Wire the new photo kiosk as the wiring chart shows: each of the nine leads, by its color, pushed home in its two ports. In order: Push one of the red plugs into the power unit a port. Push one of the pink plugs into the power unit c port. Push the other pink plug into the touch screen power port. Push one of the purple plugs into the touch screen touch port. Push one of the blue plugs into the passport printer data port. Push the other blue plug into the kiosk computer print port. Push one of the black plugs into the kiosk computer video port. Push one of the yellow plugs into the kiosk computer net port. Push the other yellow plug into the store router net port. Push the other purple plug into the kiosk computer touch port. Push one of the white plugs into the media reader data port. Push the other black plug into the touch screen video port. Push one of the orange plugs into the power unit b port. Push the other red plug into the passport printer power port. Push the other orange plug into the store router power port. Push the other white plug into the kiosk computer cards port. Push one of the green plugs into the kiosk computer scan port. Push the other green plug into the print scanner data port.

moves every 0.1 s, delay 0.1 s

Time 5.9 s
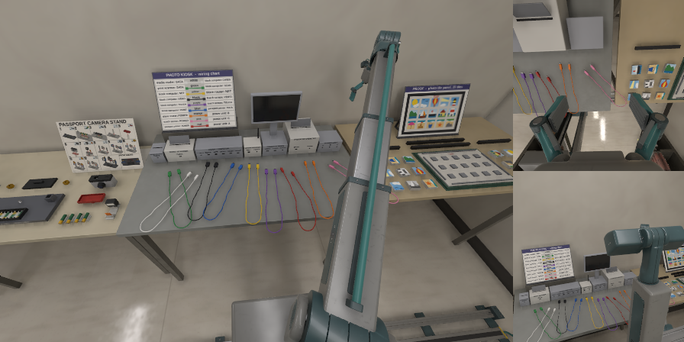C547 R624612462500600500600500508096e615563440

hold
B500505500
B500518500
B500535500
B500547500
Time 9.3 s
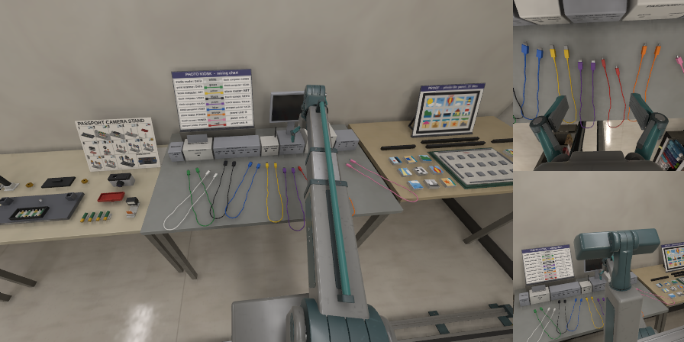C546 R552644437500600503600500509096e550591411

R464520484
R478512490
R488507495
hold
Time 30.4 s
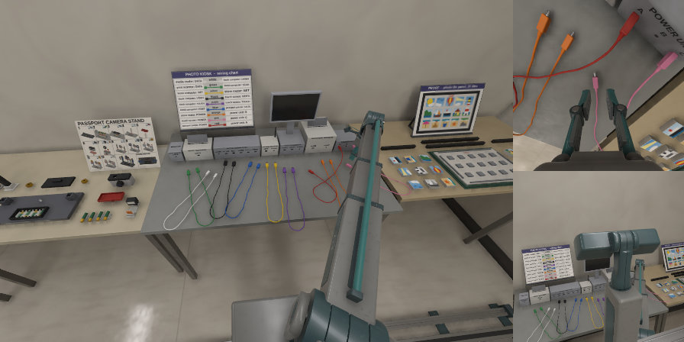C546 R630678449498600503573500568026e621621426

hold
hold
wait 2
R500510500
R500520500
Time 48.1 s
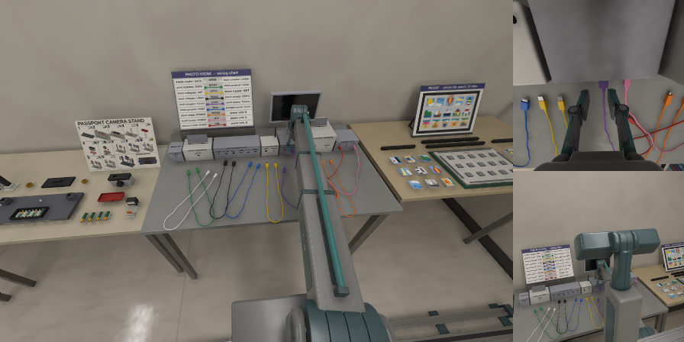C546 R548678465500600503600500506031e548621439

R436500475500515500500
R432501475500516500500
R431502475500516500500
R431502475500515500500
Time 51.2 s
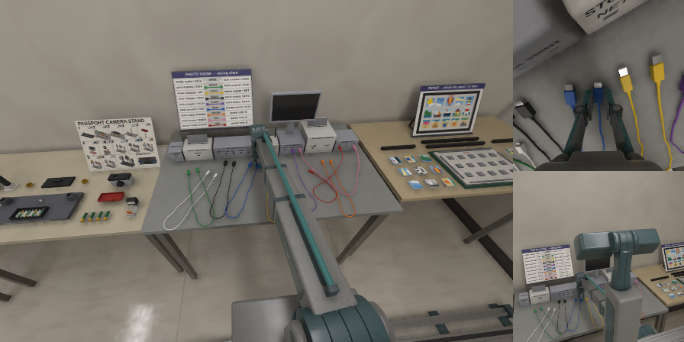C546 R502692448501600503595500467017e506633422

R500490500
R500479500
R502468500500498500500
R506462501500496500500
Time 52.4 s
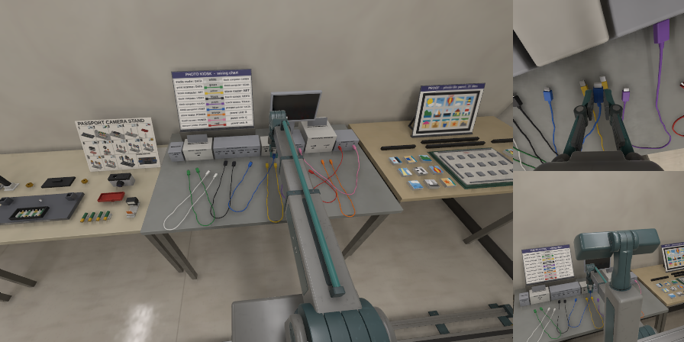C546 R526678453500600504598500481016e527621426

R573500517500490499500
R573500516500490499500
R573500516500490499500
R573500516500490500500
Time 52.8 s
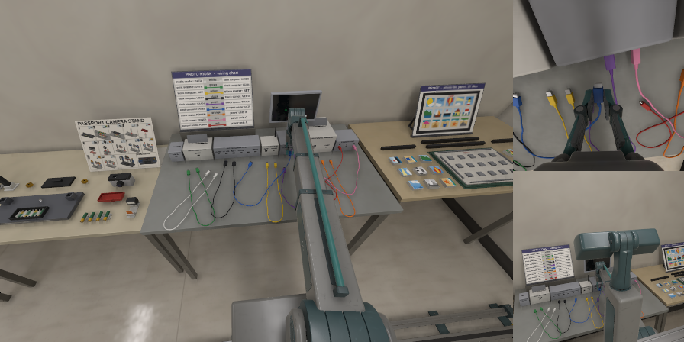C546 R548678459500600503600500492016e547621432

R573500517500490500500
R571500517500491500500
R562503515500492499500
R550508514500493499500
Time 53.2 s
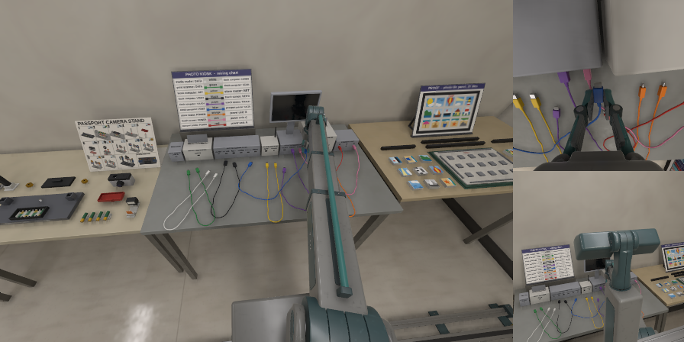C546 R567678463499600503600500501016e567621437

R533514512
R518518510
R508516507
hold
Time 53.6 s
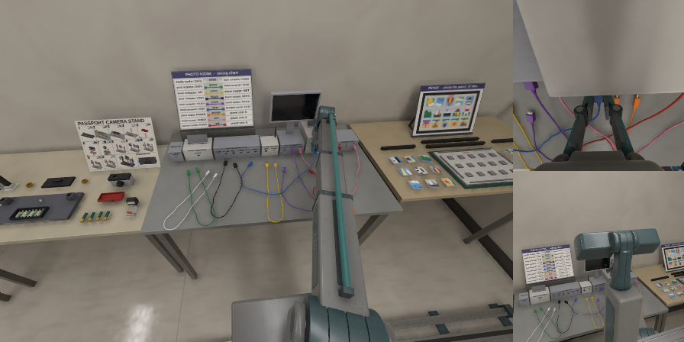C546 R582680467500600503600500508016e578624441

R501505502
hold
hold
hold
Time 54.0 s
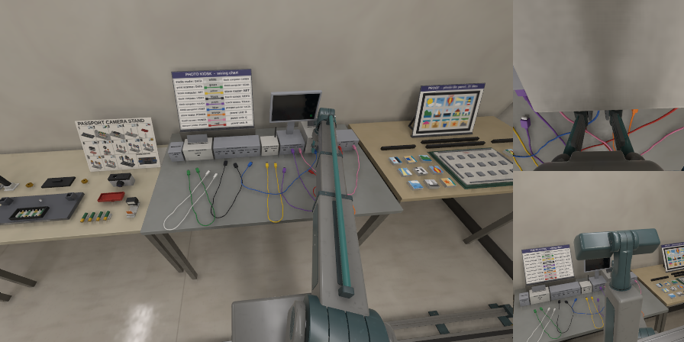C546 R584684468500600503600500509016e578626442

hold
R499500501
R499500503
R498500505
R499500507
R499500508
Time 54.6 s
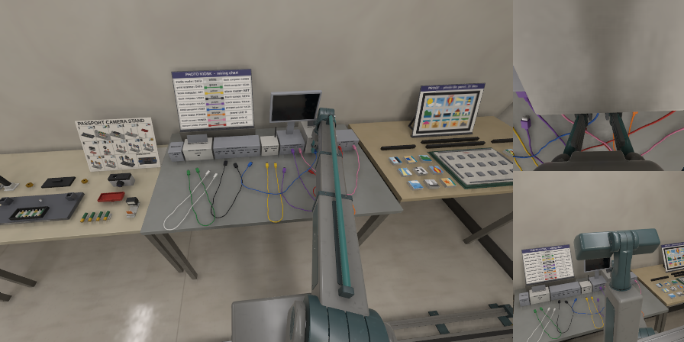C546 R583684469500600503600500509016e578626443

R499500508
R499500508
R499499508
R499500509
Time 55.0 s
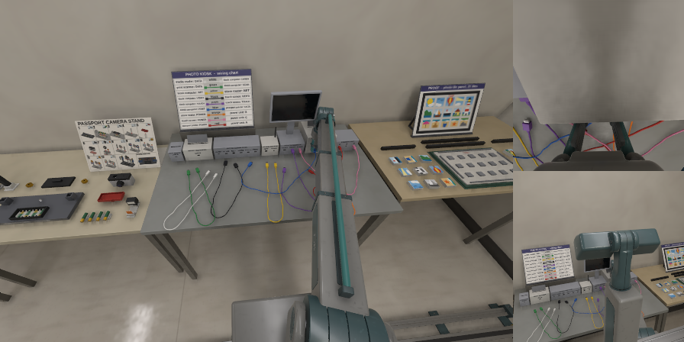C546 R583684471500600503600500509016e578626445

R499500511
R499500512
R499500513
R499500513
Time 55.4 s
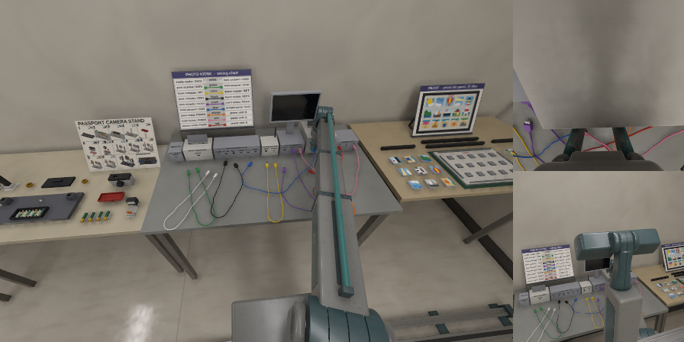C546 R583684473500600502600500509016e578626448

R500501501500500500500
R500500501502500500500
hold
hold
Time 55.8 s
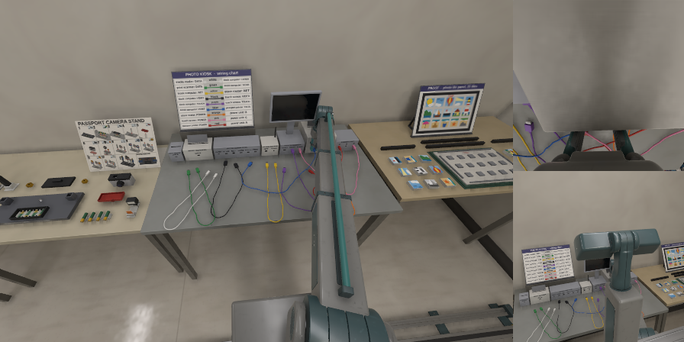C546 R583684473500600501600500509016e578626448

R500500501
hold
hold
R500500500
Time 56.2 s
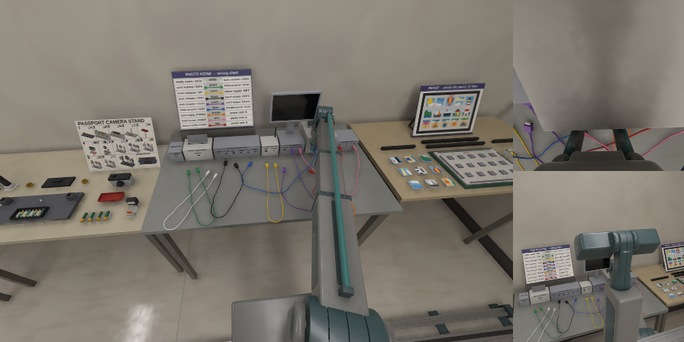C546 R583684473500600502600500509016e578626447

R500500498501500500500
R500500497
hold
hold
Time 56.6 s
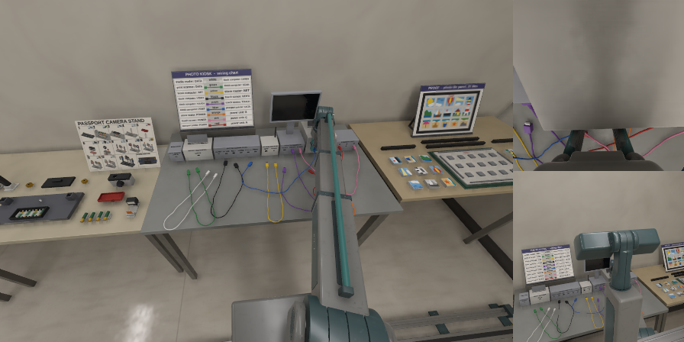C546 R583684473500600503600500509016e578626446

R500499497500500500514
R500499497499500500510
hold
hold
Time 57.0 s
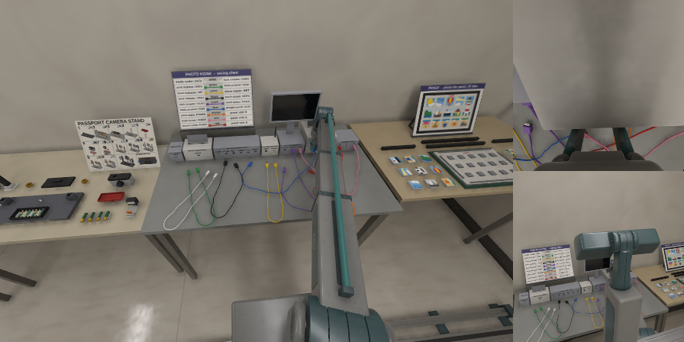C546 R583684472500600504600500509019e578626445

R500498499
R501491496
R499483492500500500505
R492479488500501500500
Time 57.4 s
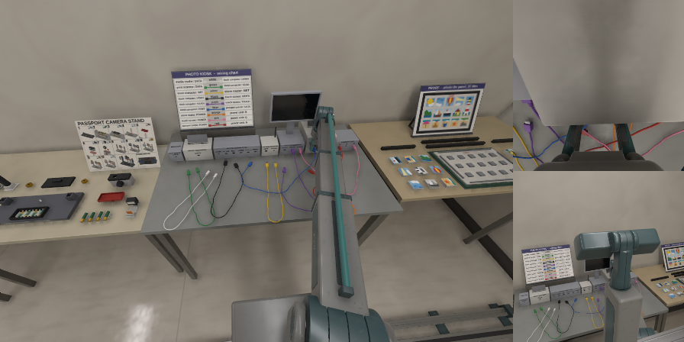C546 R583684472500600503600500509026e578625445

R481480487500504500500
R463486486500507500500
R448493486500510500500
R436498486500511500500
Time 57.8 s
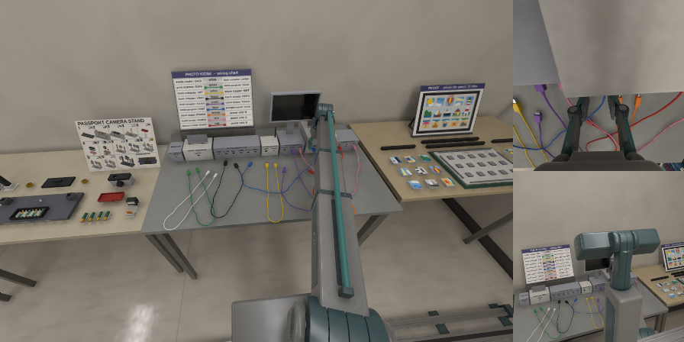C546 R580678469500600503600500507031e574620442

R432501486500512500500
R430501486500513501500
R429502486500513501500
R429501486500513501500
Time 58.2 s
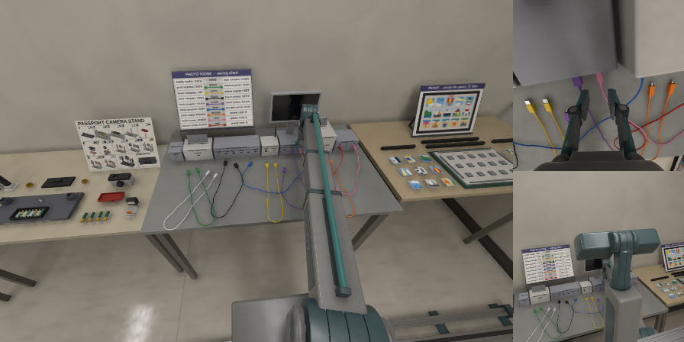C546 R559677464501600503600499493031e556620437

R429501486500513500500
R429501487500513500500
R429502487500513500500
R429502487500513500500
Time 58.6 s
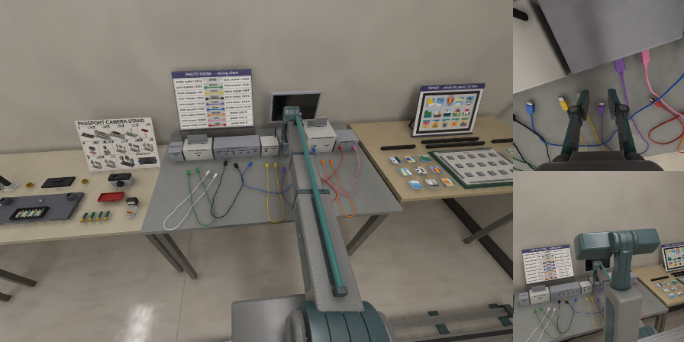C546 R537677460501600503598500479031e537620433

R429502487500513501500
R428501487500513501500
R429501487500512501500
R430501488500512500500
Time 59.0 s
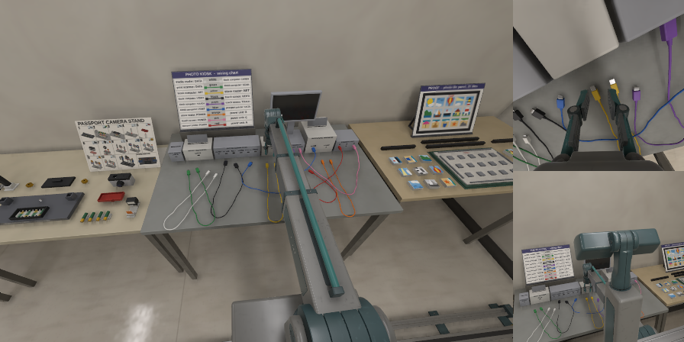C546 R516678456501600503594500466031e518621430

R435501489500511500500
R447501491500510500500
R461501493500507501500
R477501496
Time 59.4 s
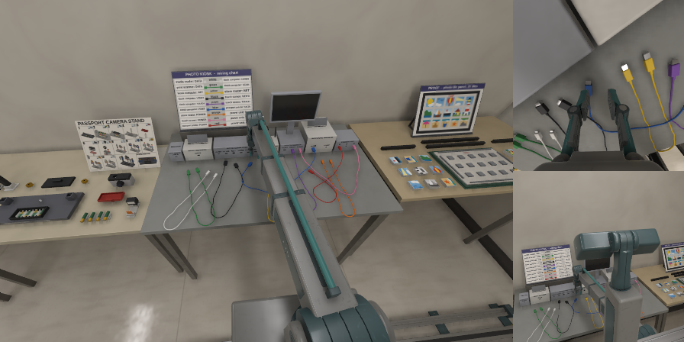C546 R497678453502600503590499456031e500621427

R488500498500502501500
hold
hold
hold
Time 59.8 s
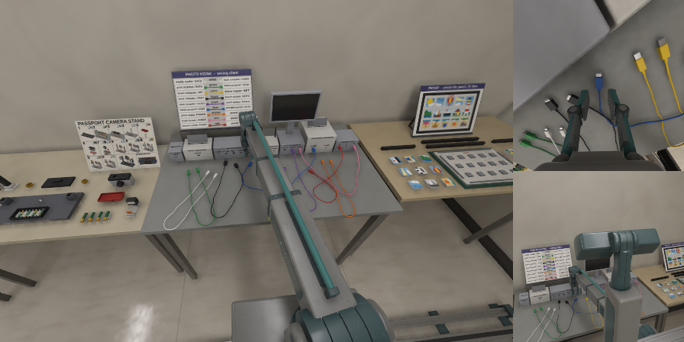C546 R489678452502600503588500452031e495621426

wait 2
R500509499
R501520498
R501533498
R500540499
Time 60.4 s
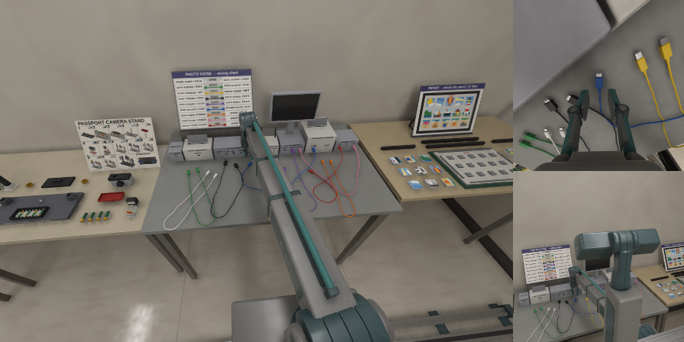C546 R489680452501600503587500452031e495623426

R500535500500501500500
R500526500
R500514500
hold
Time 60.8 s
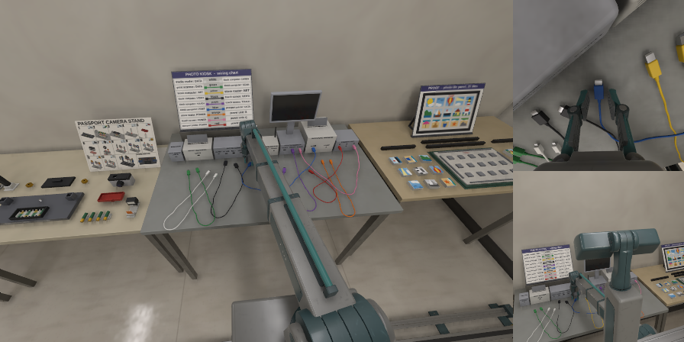C546 R489691451502600503587500451031e495632426

hold
R500500500500500500469
hold
hold
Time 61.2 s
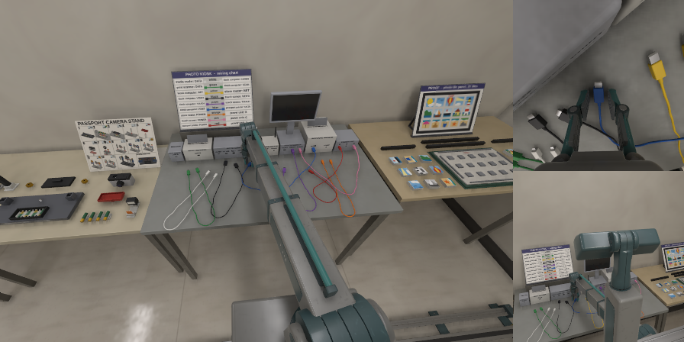C546 R490692451502600503587500451031e495634426

R500500500
hold
hold
R500499500
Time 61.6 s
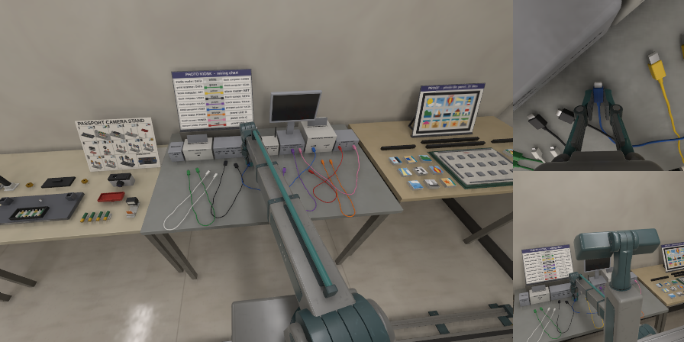C546 R490692451502600503587500451016e495633426

R500493500500499500500
R500486500500497500500
R501480501500492500500
R502479502500486500500
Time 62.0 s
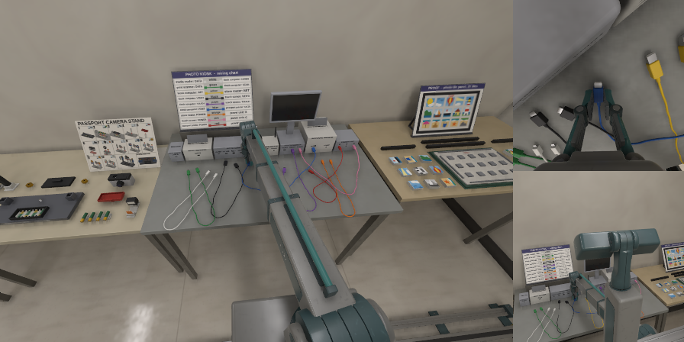C546 R490691451501600503587500452016e495632426

R505482506500481500500
R509485509500478500500
R512490513500477500500
R514494514500477500500
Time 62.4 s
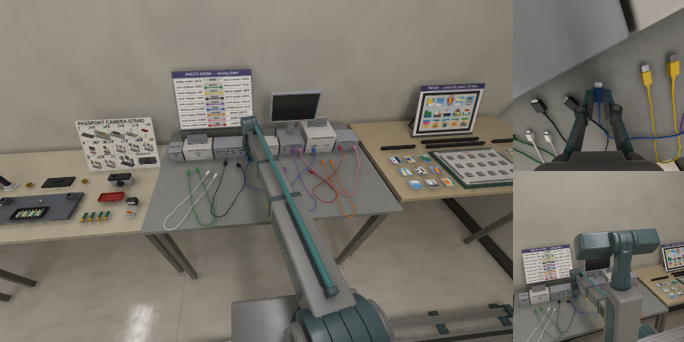C546 R491685453501600503595500470016e496627427

R515498516500477500500
R516499516500477500500
R515500515500478500500
R513501513500481500500
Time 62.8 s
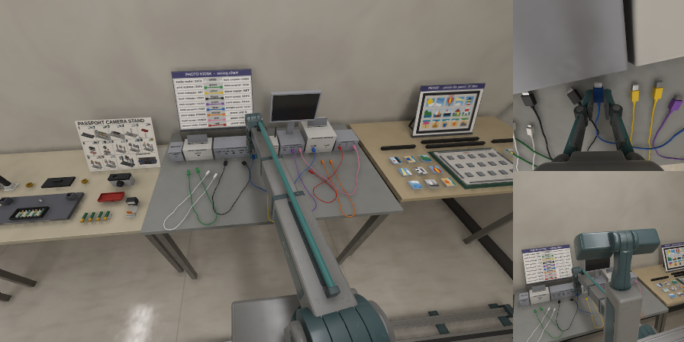C546 R496684458500600503600500494016e501626431

R509501509500486499500
hold
hold
R501500501
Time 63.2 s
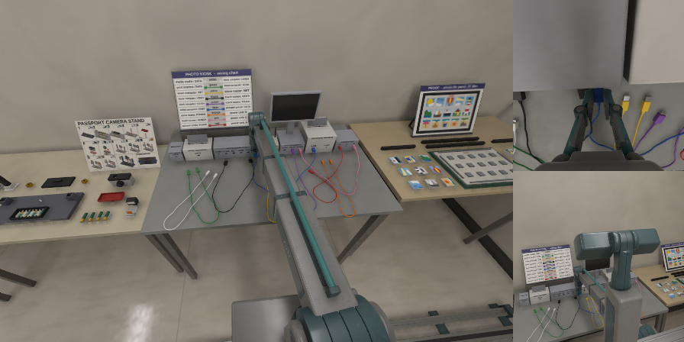C546 R498684461500600503600500508016e503626434

hold
hold
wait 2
R500500503
R500500505
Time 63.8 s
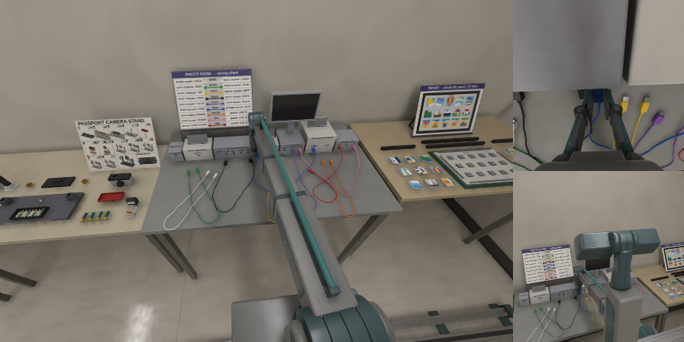C546 R499684461500600503600499509016e503626434

R499500507
R499500508
R499500508
R499500508
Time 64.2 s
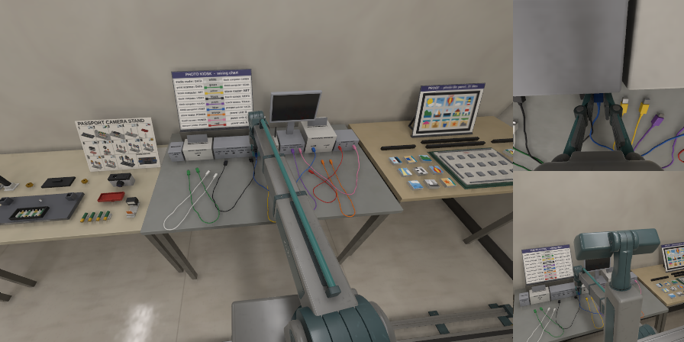C546 R499684462500600503600499509016e503626436

R499500508
R499500509
R499500510
R499500511
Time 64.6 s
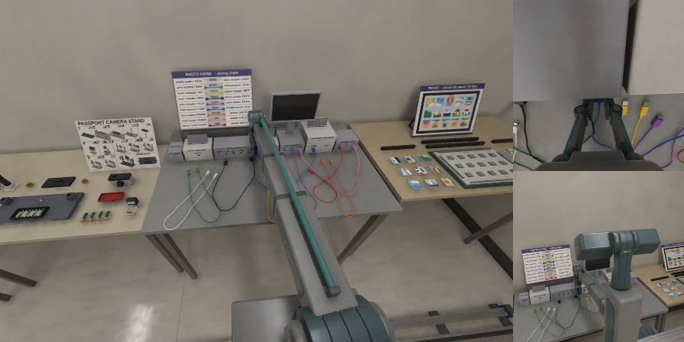C546 R498684464500600502600500509016e503626439

R499500513
R499500513
R499500514502500501500
R500500501501500500500
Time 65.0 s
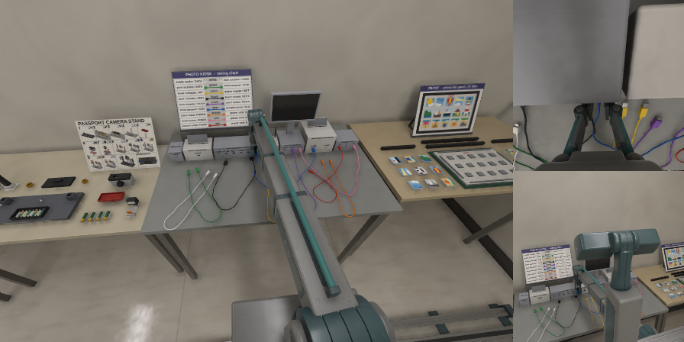C546 R498684466500600501600499509016e503626441

R500501500502500500500
hold
hold
hold
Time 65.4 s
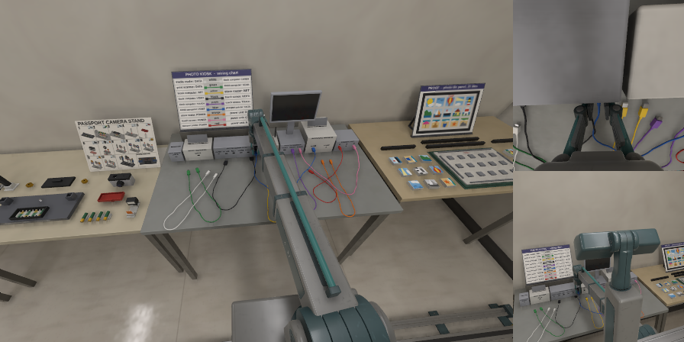C546 R498684465500600502600500509016e503626440

hold
R501500499501500501500
R501500497
hold
hold
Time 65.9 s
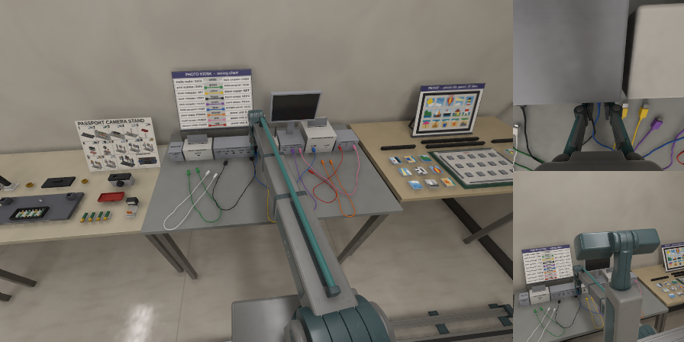C546 R498684465500600503600500509016e503626439

R500500500500500500500
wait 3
R500500500500500500515
R500500500500500500510
hold
